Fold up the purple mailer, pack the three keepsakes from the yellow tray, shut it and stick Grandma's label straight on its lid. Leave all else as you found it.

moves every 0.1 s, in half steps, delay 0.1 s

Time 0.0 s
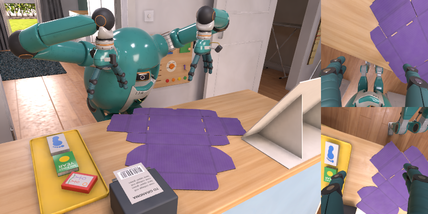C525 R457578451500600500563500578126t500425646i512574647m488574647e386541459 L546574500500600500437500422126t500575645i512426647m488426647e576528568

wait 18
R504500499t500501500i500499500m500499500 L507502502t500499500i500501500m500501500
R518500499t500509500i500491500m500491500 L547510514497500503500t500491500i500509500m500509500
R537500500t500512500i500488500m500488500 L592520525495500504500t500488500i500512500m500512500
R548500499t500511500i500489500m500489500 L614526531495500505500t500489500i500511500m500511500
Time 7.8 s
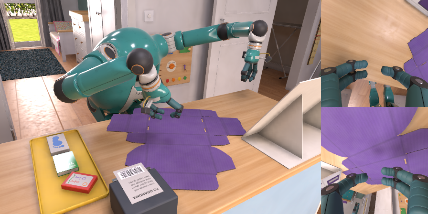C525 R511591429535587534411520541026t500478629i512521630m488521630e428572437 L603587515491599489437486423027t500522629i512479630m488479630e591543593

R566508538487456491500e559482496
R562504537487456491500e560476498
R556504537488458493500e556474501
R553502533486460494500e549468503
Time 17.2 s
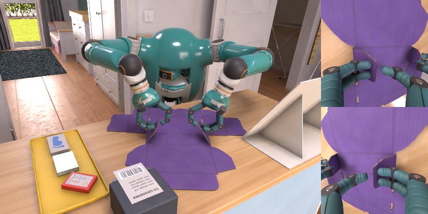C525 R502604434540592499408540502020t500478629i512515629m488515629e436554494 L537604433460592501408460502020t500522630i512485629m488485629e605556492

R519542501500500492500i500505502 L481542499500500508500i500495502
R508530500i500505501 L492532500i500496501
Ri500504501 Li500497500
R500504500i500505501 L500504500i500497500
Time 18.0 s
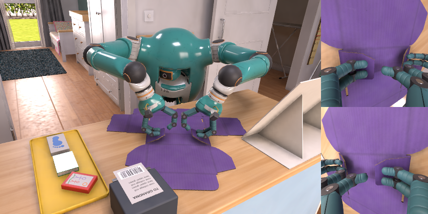C525 R506606434543590499410543501027t500478629i512523631m488521630e437556494 L533606433457590501410457502027t500522629i512478630m488478631e604558491

R448456543500500516500i500498499e459452524 L553456543500500484500i500501500m500501500
R446488583501500518500m500499500 L552488585500500484500
R447506604500500516500 L554506606502500483500
R450516607500500515500i500499500 L551516610502500485500e580482549
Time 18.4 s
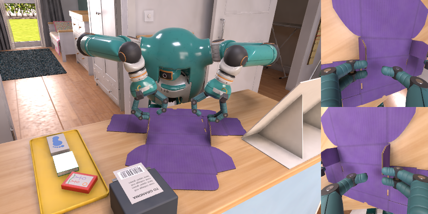C525 R496597443532595499405532502027t500478629i512522631m488522631e428546499 L544596442468595500405468502027t500522629i512478630m488479631e614550496

R454526604502500514500 L548528607503500487500e571488549
R456534603502498514500 L547534605501500487500e566492550
R456536603501498512500 L547538605501500487500e559496550
R455536601501500512500 L543536604503500489500e553494550
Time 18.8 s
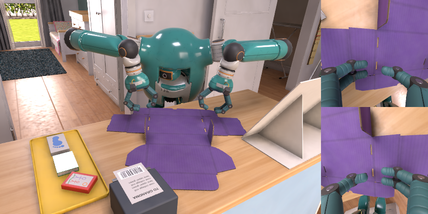C525 R486602466522598499402522502026t500478629i512521631m488521631e413544510 L555602465478598499402478502027t500522629i512479630m488479631e630548507

R462532587503500510500 L537532591504500491500
R471526568502500508500 L531526568502502493500
R483514538 L519516538501502496500
R495504512 L506506513501500498500
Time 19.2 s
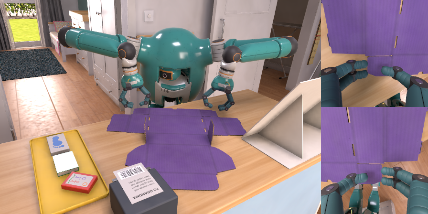C525 R478609485515599499401515502026t500478629i512521631m488521631e403544519 L564608484485599500401485502027t500522629i512479630m488479631e640547516

hold
hold
R498516499500500492500 L501518502
R496532499499500482500 L501534502
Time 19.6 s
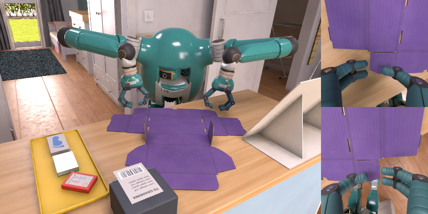C525 R477609487514599500401514502026t500478629i512521631m488521631e403544520 L565609486486599500401486502027t500522629i512479630m488479631e640547517

R496534499501498481500 L501534502
R501522498502498485500 L498526501
R510510499500500492500 L492514500
R515504500499500496500 L485506500501500502500
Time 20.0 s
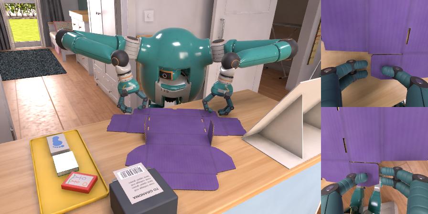C525 R477615487526597500403526501026t500478629i512521631m488521631e399547524 L565615486486599500401486502026t500522629i512479630m488479630e641550516

R515502500499500498500 L482504501502500506500m500499501
R514500498501500496500 L485504500501500512500
R512496499 L490500501500500523500i500501501
R510494499500500494500 L494496502500500529500
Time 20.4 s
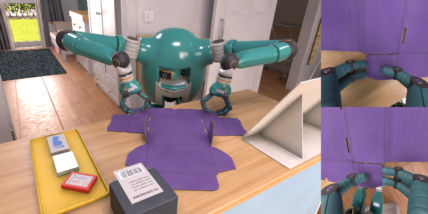C525 R479616487528596500404528502028t500478629i512523631m488523631e399548523 L562615486483599500401483502029t500522629i512477630m488477630e640550516

R508490500499500490500i500496499 L494492502501500527500
R506484500499500488500m500495498 L494486502501502520500i500505500m500504500
R508478500499500490500i500494498m500494498e495486512 L492482500499502513500m500506499
R513476501i500493498m500493498e502486501 L487476499500500506500i500508498
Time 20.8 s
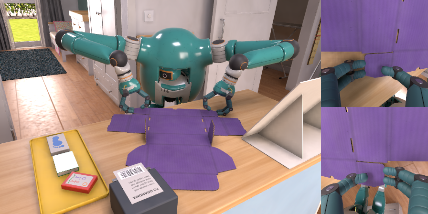C525 R480613486534594499406534502030t500478629i512525632m488525632e398548525 L562613486467594501406467501031t500522629i512474632m488474632e646551522

R519470501i500493498m500493498 L479468499m500508498
R527466501i500492498m500492498 L471462500i500510497m500509497
R544462501i500492498m500492498 L452460501i500511497m500510497
R561464502i500492499m500492499 L436462501i500512497m500511497e464486458
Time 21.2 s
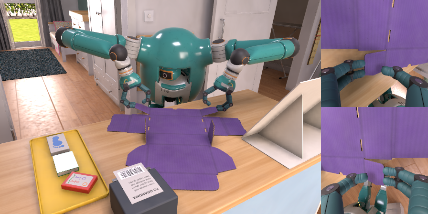C525 R482607486535594499406535502029t500478629i512524630m488524630e398545526 L560607486465594501406465501032t500522629i512474632m488474632e645549522

R577482502i500492500m500493500 L417482500i500511498m500510498e452490445
R578498497m500498501 L418500497i500502500m500503500
R574508498500500492500i500498500m500502501 L428510501500500508500i500496501m500497501
R565524501500500485500i500500501m500504501 L438524502498500515500i500495502m500495502
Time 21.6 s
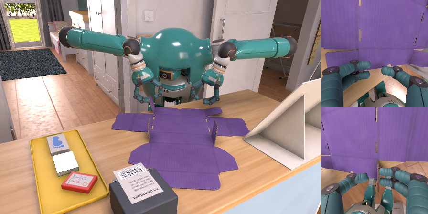C525 R496602486536593500407536502021t500478629i512517629m488517629e407543515 L545602486465594501406465501021t500522629i512485629m488484629e636547512

R548538501500500485500i500502501m500504501e517518479 L452538501498500515500i500496501
R534546501501500487500i500503501 L466544499499500513500
R517542502i500503501 L482540501500500508500m500499500
R507536502i500505504 L492530502
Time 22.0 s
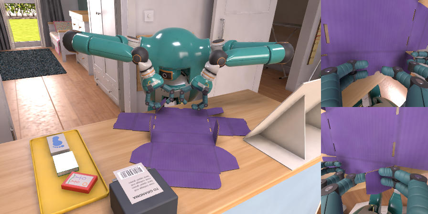C525 R508608486544590499410544502026t500475631i512516627m488520630e412547509 L534609487456590501410456502026t500522629i512480630m488479631e632552507

R501524502t500506496i500507505m500502503
R498500499t500501497i500501501m500498501 L501498498
R494470500499500502500t500501500i500504501m500501501 L504470499501500498500i500499501
R487442499500500506500i500504501 L510442499500500494500i500499501
